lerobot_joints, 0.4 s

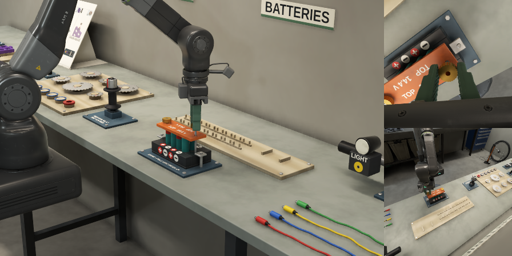R joints 17 36 94 0 50 -167, 479 -194 125, 0 0 -100, -49 -87 0, 25. Torso joints 503. Camera -532 -1463 693, 58 74 -34, 79 -62 1
{"j1.pos": 16.7, "j2.pos": 36.3, "j3.pos": 94.1, "j4.pos": -0.1, "j5.pos": 49.7, "j6.pos": -167.3, "grip.pos": 22, "t1.pos": 503.1}

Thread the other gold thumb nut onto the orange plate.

{"j1.pos": 16.5, "j2.pos": 36.5, "j3.pos": 94.1, "j4.pos": -0.1, "j5.pos": 49.5, "j6.pos": -167.1, "grip.pos": 9, "t1.pos": 503.1}
